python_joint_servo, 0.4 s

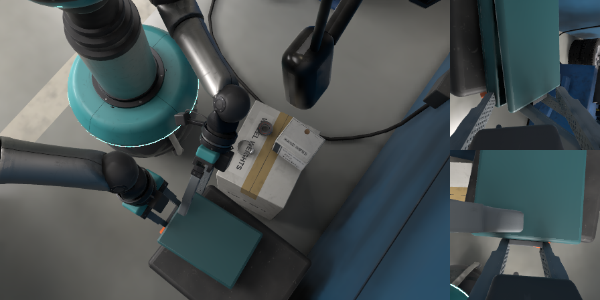R joints 76 4 -124 80 -118 40 -135, 398 89 551, 22 24 -95, 78 -63 2, 39. L joints -13 -8 19 108 40 -67 26, 379 142 571, 62 -44 -65, 52 -39 76, 80. Torso joints 76. Camera 516 195 1473, -25 3 -97, 13 99 0
right.servo_j([1.320, 0.066, -2.164, 1.394, -2.054, 0.694, -2.361])
right.gripper.move(0.039)
left.servo_j([-0.220, -0.132, 0.328, 1.889, 0.695, -1.169, 0.456])
left.gripper.move(0.080)
torso.move(0.076)

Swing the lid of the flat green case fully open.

right.servo_j([1.339, 0.089, -2.152, 1.435, -2.067, 0.688, -2.338])
right.gripper.move(0.024)
left.servo_j([-0.247, -0.117, 0.351, 1.899, 0.770, -1.163, 0.427])
